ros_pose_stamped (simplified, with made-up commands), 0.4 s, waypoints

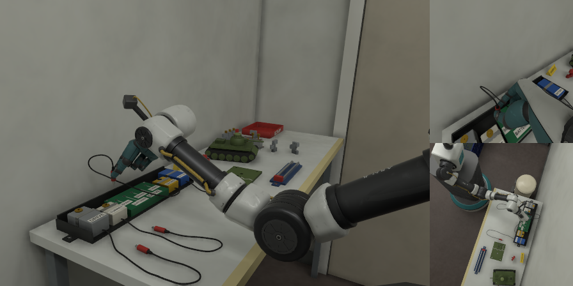R 765 -244 106, 49 43 -76, 64 -77 -3, 0, tips 15 36 124, 16 57 125, 7 45 63, -10 42 56, -22 42 51. Base. Camera 190 318 406, 46 -85 -27, -88 -48 3
pose: {position: {x: 0.7655, y: -0.2442, z: 0.1056}, orientation: {x: -0.884, y: -0.315, z: -0.321, w: 0.129}}
gripper: {position: 0.0004}
thumb: {thumb_x: 0.0152, thumb_y: 0.0358, thumb_z: 0.1241}
index: {index_x: 0.0159, index_y: 0.0571, index_z: 0.1253}
middle: {middle_x: 0.0066, middle_y: 0.0453, middle_z: 0.0629}
ring: {ring_x: -0.0104, ring_y: 0.0418, ring_z: 0.0560}
little: {little_x: -0.0219, little_y: 0.0418, little_z: 0.0508}
base: {forward: 0.0000, left: 0.0000, turn_left: 0.000}

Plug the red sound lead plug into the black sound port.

pose: {position: {x: 0.7675, y: -0.2468, z: 0.0817}, orientation: {x: -0.884, y: -0.315, z: -0.321, w: 0.129}}
thumb: {thumb_x: 0.0160, thumb_y: 0.0488, thumb_z: 0.1196}
index: {index_x: 0.0178, index_y: 0.0456, index_z: 0.1211}
middle: {middle_x: 0.0066, middle_y: 0.0454, middle_z: 0.0628}
ring: {ring_x: -0.0107, ring_y: 0.0420, ring_z: 0.0558}
little: {little_x: -0.0214, little_y: 0.0414, little_z: 0.0512}
